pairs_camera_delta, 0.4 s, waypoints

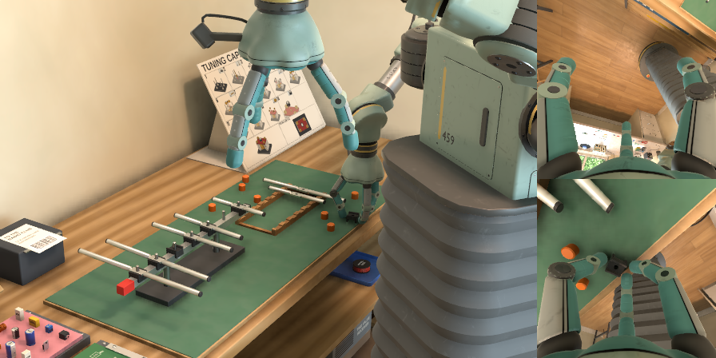R 206 81 2010, 0 92 40, 94 14 -31, 28, tips 0 -39 147, 12 7 147, -11 7 147. L 13 -51 1043, -1 92 40, -38 -37 85, 142, tips 0 82 147, 71 -41 147, -71 -41 147. Base. Camera 906, 1 -92 -40

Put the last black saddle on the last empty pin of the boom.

R: position x=+0 y=+1 z=+0 rotation rx=+0.0 ry=-0.3 rz=-0.1 grip=-11 thumb thumb_x=+0 thumb_y=+7 thumb_z=+1 index index_x=-4 index_y=-2 index_z=+0 middle middle_x=+4 middle_y=-3 middle_z=+0 | L: position x=+0 y=+0 z=-1 rotation rx=+0.0 ry=+0.0 rz=+0.1 | base forward=+0 left=+0 turn_left=+0.0
